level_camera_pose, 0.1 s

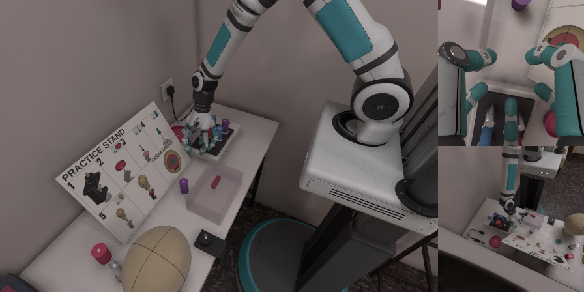R -63 630 638, -11 96 -24, -42 18 89, 66, tips 0 -41 147, 39 -12 147, 24 34 146, -24 33 147, -39 -13 147. Base. Camera 772, 2 70 71, 100 -3 0
R484658410489596476458518589066t500500500i500500500m500500500r500500500l500500500 B500500500

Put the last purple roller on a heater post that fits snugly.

R483658407491596473444518581066m501501500
